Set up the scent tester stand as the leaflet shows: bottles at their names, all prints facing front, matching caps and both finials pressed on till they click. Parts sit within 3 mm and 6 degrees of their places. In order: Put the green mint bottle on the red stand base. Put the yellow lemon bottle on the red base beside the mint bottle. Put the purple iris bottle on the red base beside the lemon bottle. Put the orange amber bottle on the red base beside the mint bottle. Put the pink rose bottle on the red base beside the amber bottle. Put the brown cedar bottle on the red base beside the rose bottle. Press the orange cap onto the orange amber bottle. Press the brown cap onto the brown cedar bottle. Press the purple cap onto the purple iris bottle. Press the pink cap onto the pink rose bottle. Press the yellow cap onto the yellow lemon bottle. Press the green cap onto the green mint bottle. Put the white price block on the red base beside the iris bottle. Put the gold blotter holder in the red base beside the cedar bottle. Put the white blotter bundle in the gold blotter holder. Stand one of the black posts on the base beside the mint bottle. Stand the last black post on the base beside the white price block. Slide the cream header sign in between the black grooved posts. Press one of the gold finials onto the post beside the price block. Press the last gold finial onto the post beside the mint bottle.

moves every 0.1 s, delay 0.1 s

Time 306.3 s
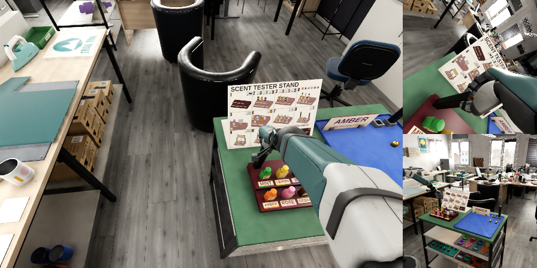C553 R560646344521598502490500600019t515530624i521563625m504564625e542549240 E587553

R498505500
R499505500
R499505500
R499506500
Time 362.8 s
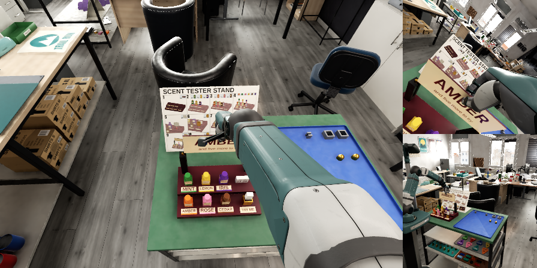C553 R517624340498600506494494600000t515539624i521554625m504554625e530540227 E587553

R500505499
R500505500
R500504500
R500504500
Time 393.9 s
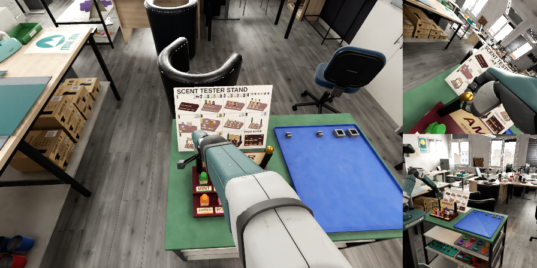C553 R499646340499600506480494598015t514530624i520561625m503558624e523547238 E587553

R501505499t501506499i500496499m500498500
R501502500t500499500i500501500m500501500
R501497500t500497500i499503500m500503500
R501485499t500495500i500505500m500507500
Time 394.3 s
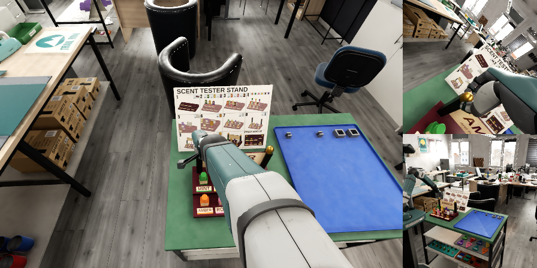C553 R499646339500600505480495598019t514528624i521563625m503560624e523546237 E587553

R503472498t501486500i500515500m500518500
R517472489500503500500t501488500m501515500
R534482479499506500500t501494500i500508500m501509500
R546491473499508500500i500501500m501502501
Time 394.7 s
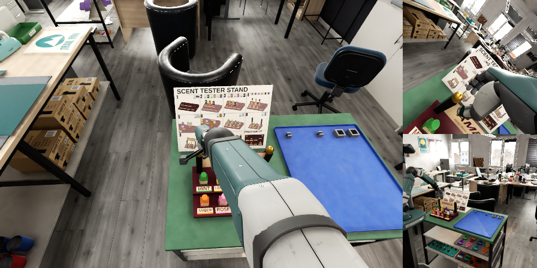C553 R504637336500600505482495598046t515516624i521577625m504576625e525543232 E587553

R550496470499509500500
R552499469499510500500
R553500470498511500500
R554499470498511500500
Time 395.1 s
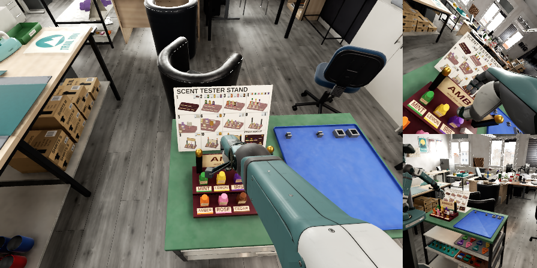C553 R524635324500600504496496600045t515516624i521577625m504577626e531537220 E587553

R554499470499511500500
R554499469499512500500
R554499469499513500500
R555499469498513500500
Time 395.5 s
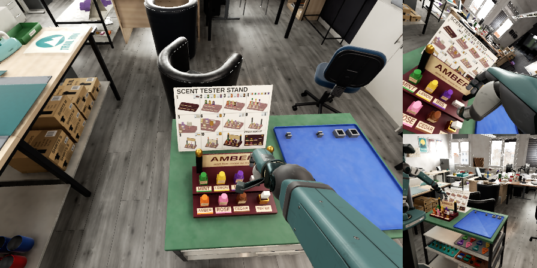C553 R544634312500600503513497599045t515516624i521577625m504577626e535533210 E587553

R555499469498513499500
R555499469499514499500
R555500468499514500500
R556500468499515500500
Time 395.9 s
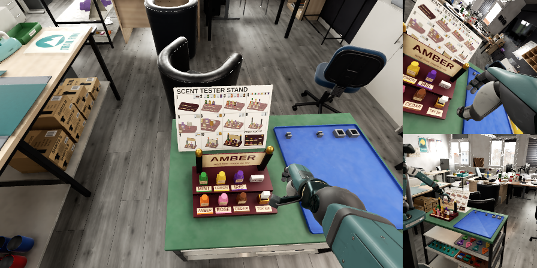C553 R565634299500600502532498595045t515516624i521577625m504577626e537532202 E587553

R554499469499515500500
R546499474499512500500
R536500479499509499500
R522500488499505499500
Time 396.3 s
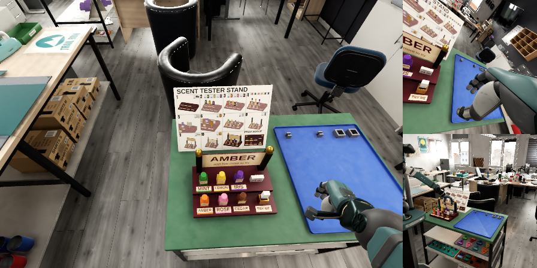C553 R585634288500600501550500586045t515516624i521577625m504577626e538531197 E587553

hold
R504500498
hold
hold
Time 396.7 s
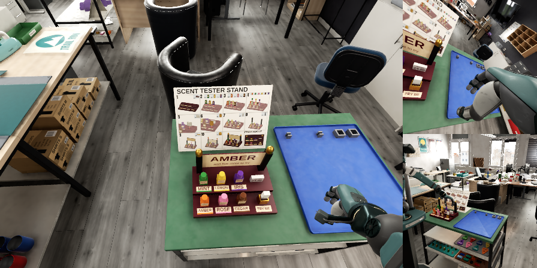C553 R588634286500600500552500586045t515516624i521577625m504577626e538531197 E587553

hold
hold
hold
hold
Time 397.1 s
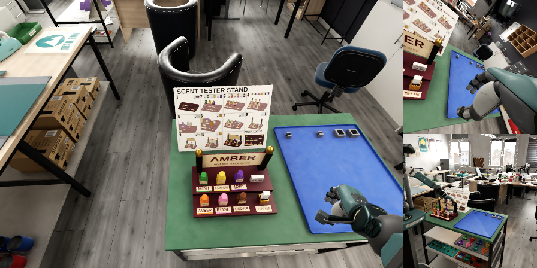C553 R588634286500600500552500586045t515516624i521577625m504577626e538531197 E587553

hold
hold
hold
hold
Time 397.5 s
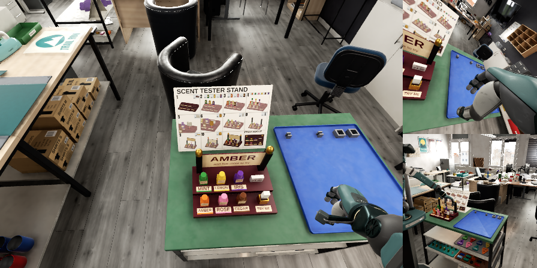C553 R588634286500600500552500586045t515516624i521577625m504577626e538531197 E587553

done
